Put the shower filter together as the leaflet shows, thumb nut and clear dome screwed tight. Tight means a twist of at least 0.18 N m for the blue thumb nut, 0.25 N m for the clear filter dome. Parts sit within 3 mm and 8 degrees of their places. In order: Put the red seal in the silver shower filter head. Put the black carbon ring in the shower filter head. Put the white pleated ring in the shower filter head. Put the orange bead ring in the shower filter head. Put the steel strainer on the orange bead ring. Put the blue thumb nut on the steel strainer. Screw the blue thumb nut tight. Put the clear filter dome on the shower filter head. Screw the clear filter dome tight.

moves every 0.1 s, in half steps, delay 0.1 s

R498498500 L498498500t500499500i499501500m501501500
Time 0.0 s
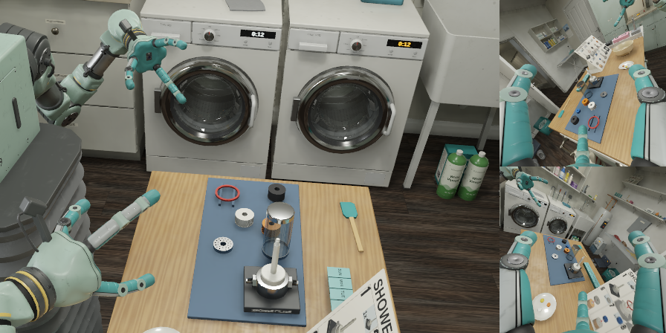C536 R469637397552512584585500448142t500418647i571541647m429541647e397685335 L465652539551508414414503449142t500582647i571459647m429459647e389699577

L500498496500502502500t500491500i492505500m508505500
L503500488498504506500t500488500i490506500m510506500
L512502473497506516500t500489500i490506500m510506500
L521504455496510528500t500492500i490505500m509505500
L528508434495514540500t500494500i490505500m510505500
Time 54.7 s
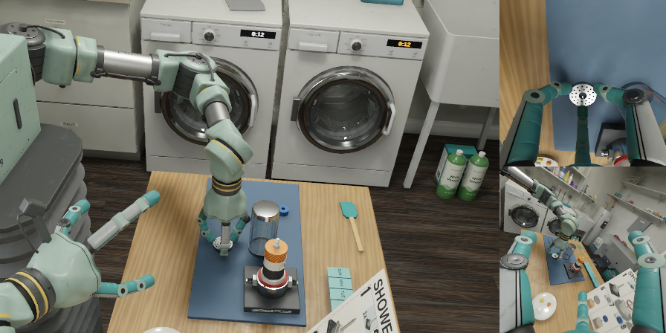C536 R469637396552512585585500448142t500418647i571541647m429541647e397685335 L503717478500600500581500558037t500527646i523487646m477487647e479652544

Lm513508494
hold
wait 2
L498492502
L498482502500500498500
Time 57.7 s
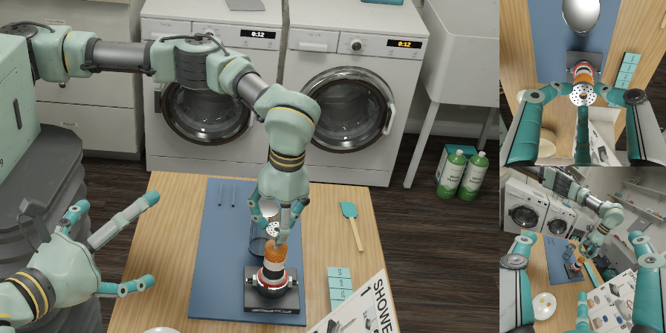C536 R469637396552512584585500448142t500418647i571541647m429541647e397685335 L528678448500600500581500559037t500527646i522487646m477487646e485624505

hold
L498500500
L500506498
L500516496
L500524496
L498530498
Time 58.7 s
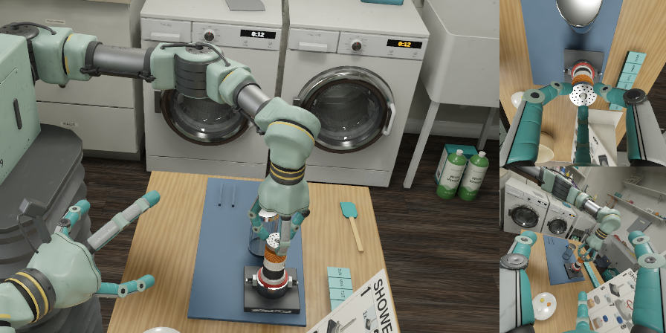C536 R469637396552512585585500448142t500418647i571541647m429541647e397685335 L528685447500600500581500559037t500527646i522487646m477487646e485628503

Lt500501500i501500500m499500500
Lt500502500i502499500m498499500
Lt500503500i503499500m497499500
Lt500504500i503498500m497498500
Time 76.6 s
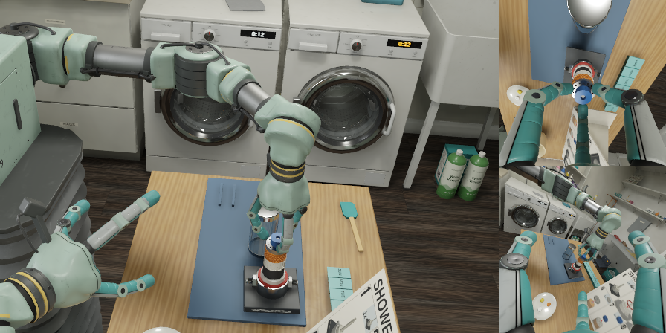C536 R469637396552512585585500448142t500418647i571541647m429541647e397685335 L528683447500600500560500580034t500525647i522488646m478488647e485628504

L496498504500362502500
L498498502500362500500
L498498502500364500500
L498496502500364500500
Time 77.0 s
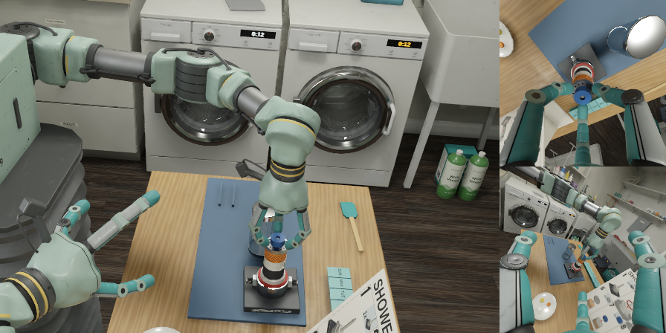C536 R469637396552512584585500448142t500418647i571541647m429541647e397685335 L528683447500600500486500599034t500525647i522488646m478488647e485632503

L496496502500364500500
L496498502500386500500
L496498502500428500500
hold
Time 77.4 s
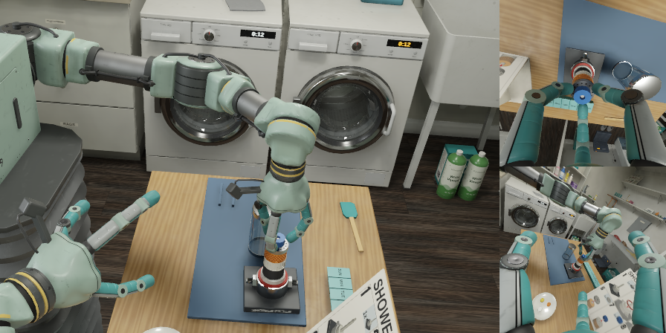C536 R469637396552512584585500448142t500418647i571541647m429541647e397685335 L528683447500600500428500569034t500525647i522488646m478488647e485634502

L496498504500490500500
Lt500495500i493504500m505503500
Li492505500
Lt500495500i496502500m505503500
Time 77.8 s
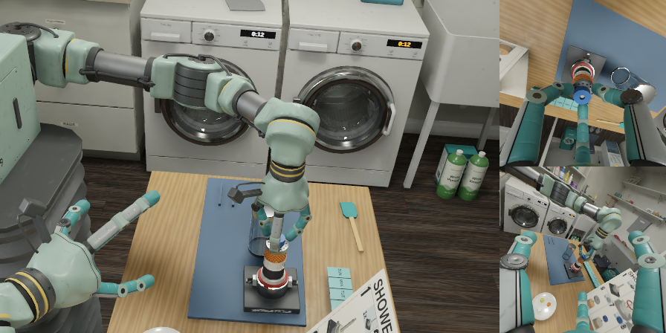C536 R469637396552512585585500448142t500418647i571541647m429541647e397685335 L528683447500600500425500566027t500521647i518490647m481489647e485634503

Lt500495500i499500500m505503500
Lt500498499i497502498m503502498
Lt500495498i491505496m508504496
L498498502t500493496i488507494m511506494
Li488506495
L498496502500524500500
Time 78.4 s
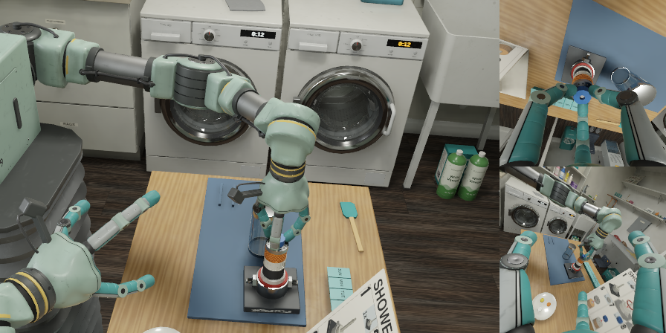C536 R469637396552512584585500448142t500418647i571541647m429541647e397685335 L528683447500600500425500566022t500519646i517491646m483491647e485634502

L498496502500566500500
L498496504500604500500
L498496504498626500500e500486496
L498496504498634500500
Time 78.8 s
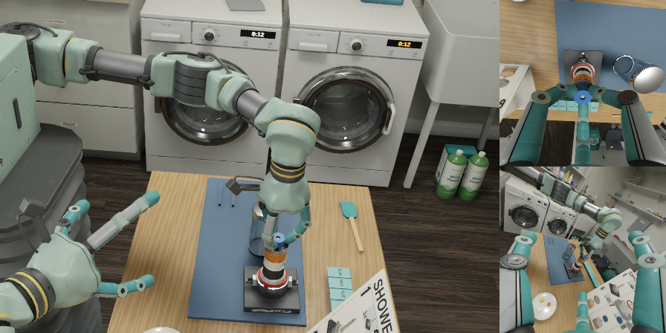C536 R469637396552512585585500448142t500418647i571541647m429541647e397685335 L528683447499600500463500593022t500519646i516491646m483491647e485632503

L498496502498636498500
L496496502500638498500t500492497i489506495m512505495
L496496502500638498500t500491496i487507493m514506493
L496496502500638500500t500490496i486508493m515506493
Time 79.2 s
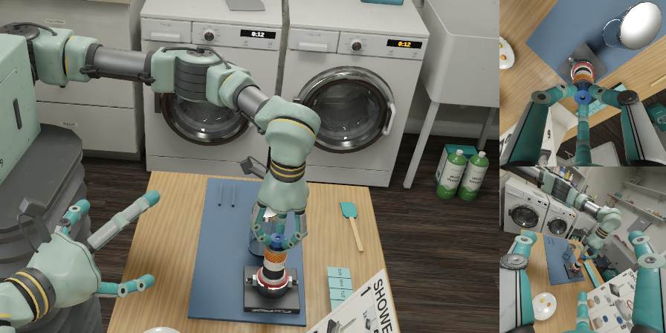C536 R469637397552512585585500448142t500418647i571541647m429541647e397685335 L528683447500600500539500592022t500519646i516491646m483491647e485629503

L496496502500636500500
L496496502500636500500
L496496502500636500500i486507493
L496496502498638500500e498490494
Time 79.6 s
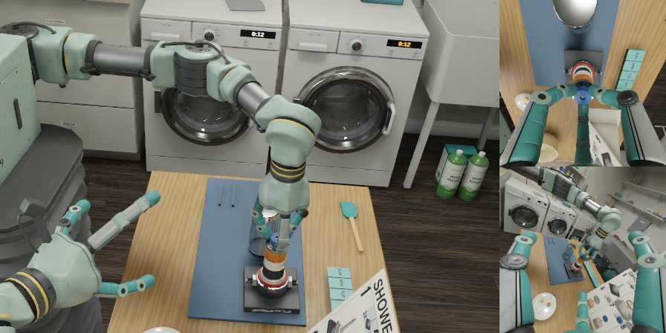C536 R469637396552512585585500448142t500418647i571541647m429541647e397685335 L528683447500600500593500538021t500519646i516492646m483491647e485626503

L496496502498638500500
L496496502498638500500
L496496502500636498500
L494496502500636498500
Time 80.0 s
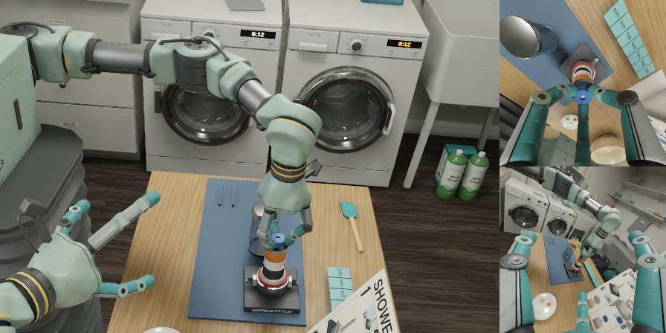C536 R469637397552512585585500448142t500418647i571541647m429541647e397685335 L529683447500600500592500461021t500519646i516492646m483491647e485624503

L494496502500636500500
L494496502500638500500
L496496502500638500500
L494496504498638500500
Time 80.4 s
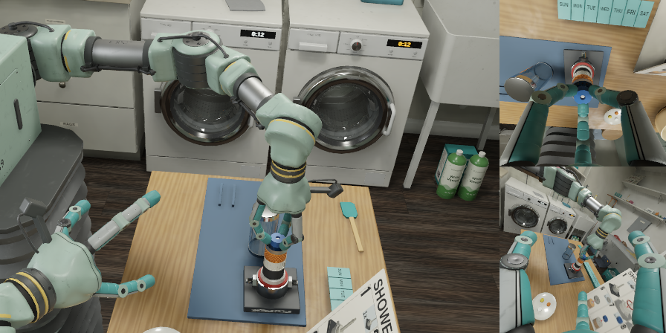C536 R469637396552512584585500448142t500418647i571541647m429541647e397685335 L529683447500600500538500408021t500519646i516492646m483491647e485621503

L494496504498638500500e500498494
L494496504500636500500
L496496504500636500500
L496496504500636500500
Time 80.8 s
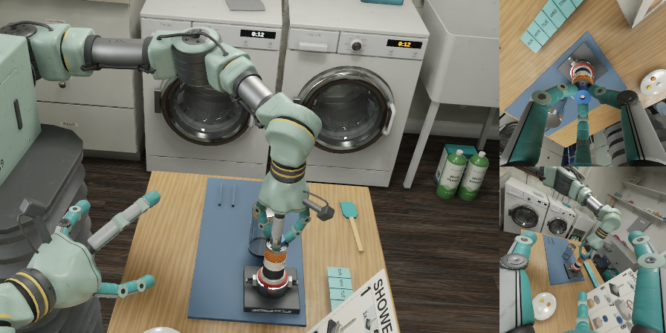C536 R469637396552512584585500448142t500418647i571541647m429541647e397685335 L528683447500600500462500408021t500519646i516492646m483491647e485620503

L496496504500638500500
L496496504500614500500
L496496504500572500500
hold
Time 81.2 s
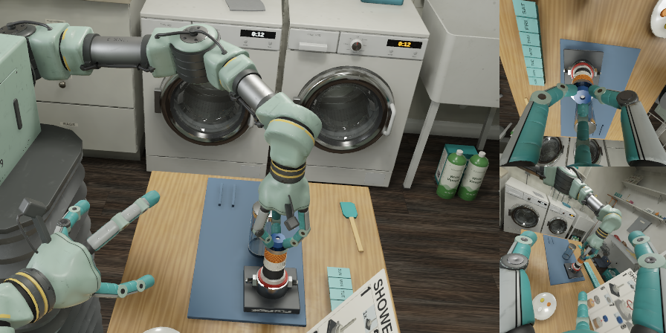C536 R469637396552512585585500448142t500418647i571541647m429541647e397685335 L528683447500600500413500451021t500519646i516492646m483491647e484618502

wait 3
Lt500492497i489505495m511505495
Lt500497499i496502499m504502499
Lt500501500i501500500m499500500
Lt500502500i502499500m498499500
Lt500503499i502498499m497498499
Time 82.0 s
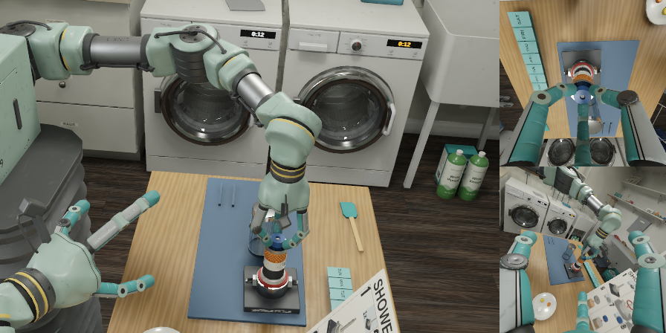C536 R469637396552512585585500448142t500418647i571541647m429541647e397685335 L528683447500600500411500454025t500520647i518491647m482490647e484618502

Lt500504499i503498499m497498499
Lm497498500
Lt500502500i503498500
L496498502500494500500
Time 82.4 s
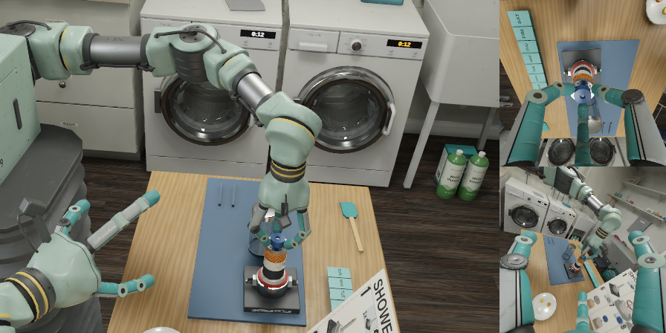C536 R469637397552512585585500448142t500418647i571541647m429541647e397685335 L528683447500600500411500454032t500524646i521489646m479489647e484618502

L496498502500458500500i501499500m499499500
L496498502500416500500t500501501
L496498502500382500500
L496498504500368500500e502518498
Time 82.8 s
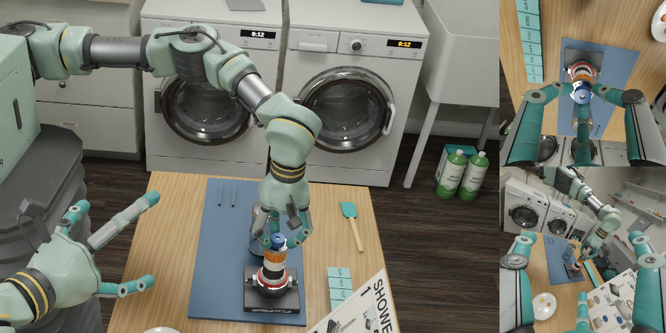C536 R469637396552512585585500448142t500418647i571541647m429541647e397685335 L528683447499600500433500426034t500525647i522488646m478488647e484619502

L498498504500364500500
L496498504500362500500
L498496504500362500500
L496496502500362500500
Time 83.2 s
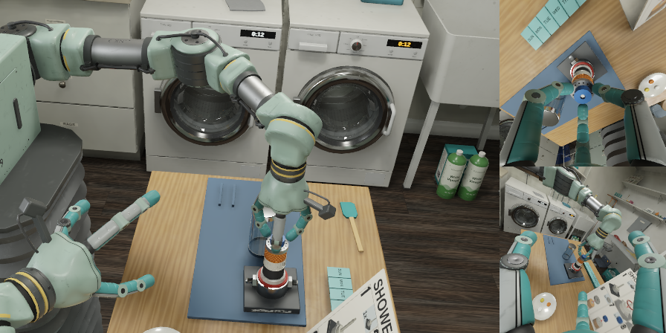C536 R469637396552512584585500448142t500418647i571541647m429541647e397685335 L528683447499600500505500400034t500525647i522488646m478488647e485621503

L496496502500364500500
L496496502500364500500
L496498504500364500500
L498498504502364500500e499520492
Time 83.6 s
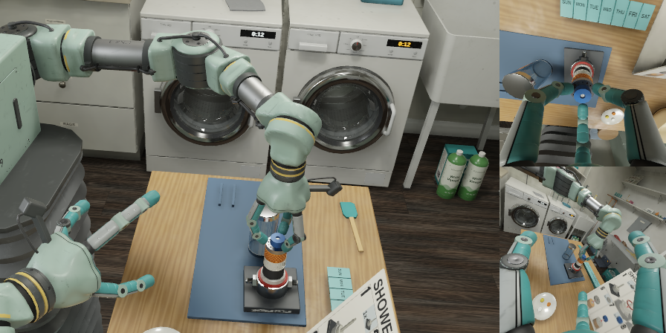C536 R469637396552512585585500448142t500418647i571541647m429541647e397685335 L528683447499600500574500433034t500525647i522488646m478488647e485622504

L498498502502362500500
L496498502500362500500
L496498502500362500500
L496496504500364500500
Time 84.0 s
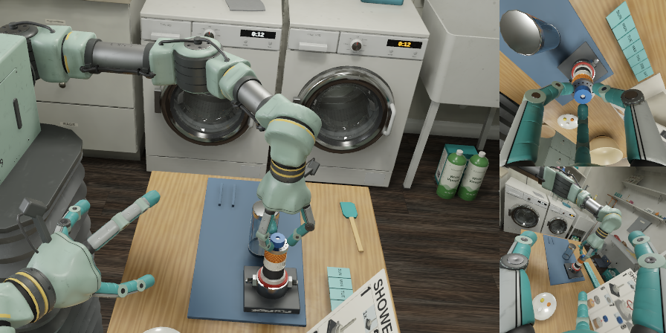C536 R469637396552512585585500448142t500418647i571541647m429541647e397685335 L528683447500600500600500505034t500525647i522488646m478488647e485625504

L496498504500364500500
L496496502500364500500
L498498502500364500500
L498496502500362500500e499524488
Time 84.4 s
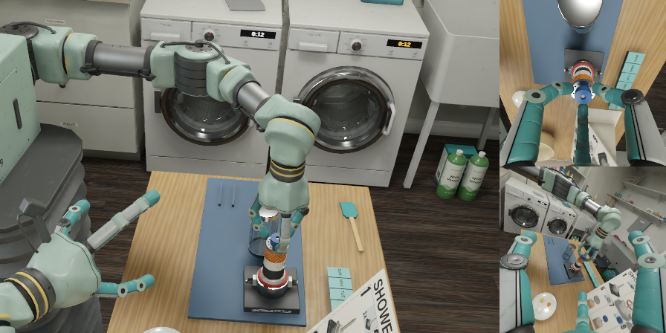C536 R469637396552512585585500448142t500418647i571541647m429541647e397685335 L528683447500600500568500574034t500525647i522488646m478488647e485627504

L498498502500362500500
L496498502500362500500
L496498502500364500500
L496498504500364502500
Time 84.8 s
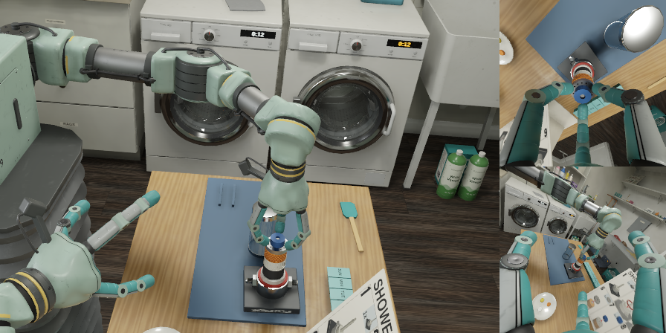C536 R469637396552512585585500448142t500418647i571541647m429541647e397685335 L528683447500600500496500600034t500525647i522488646m478488647e485631503

L496496504500364500500
L496496504500370500500
L496498502500406500500
hold
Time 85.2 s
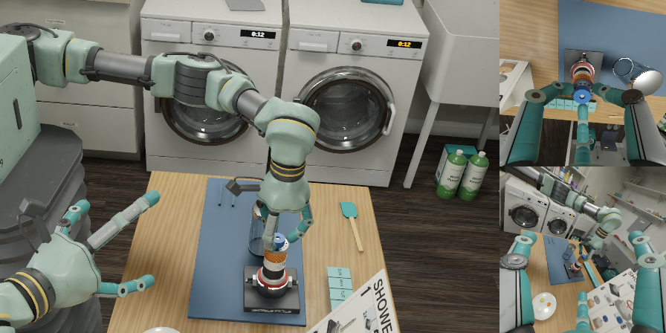C536 R469637396552512584585500448142t500418647i571541647m429541647e397685335 L528683447500600500431500572034t500525647i522488646m478488647e485634503

hold
Lt500495500i497501500m504502500
Li491504500
Lt500494500m504502500
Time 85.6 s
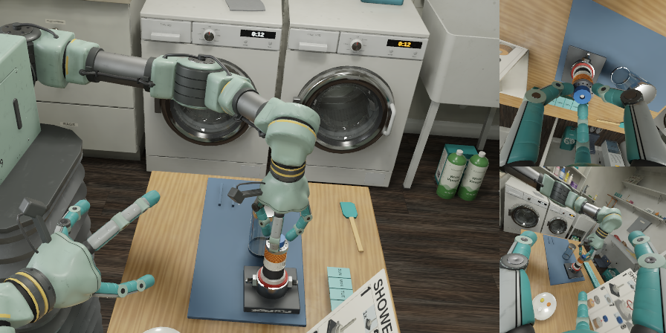C536 R469637396552512584585500448142t500418647i571541647m429541647e397685335 L528683447500600500425500566029t500522647i520489646m480489647e485634502

Lt500494500i496502500m505502500
Lt500499499m502501499
Lt500496498i494504497m507504497
Lt500493496i489506494m510506494
Lm510505495
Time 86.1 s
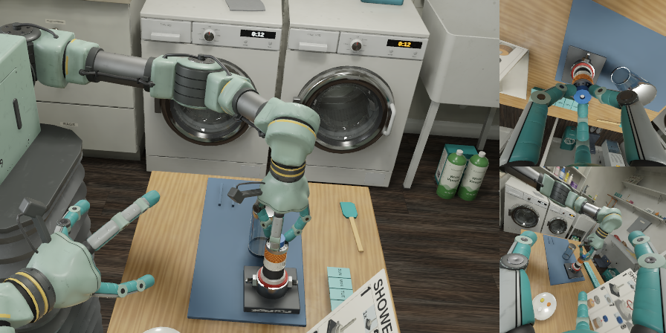C536 R469637396552512584585500448142t500418647i571541647m429541647e397685335 L528683447500600500425500567023t500519646i517490647m482490646e485634502

L496496504500506500500
L496496504500542500500
L496496504500584500500
L498496504500618498500i491506495
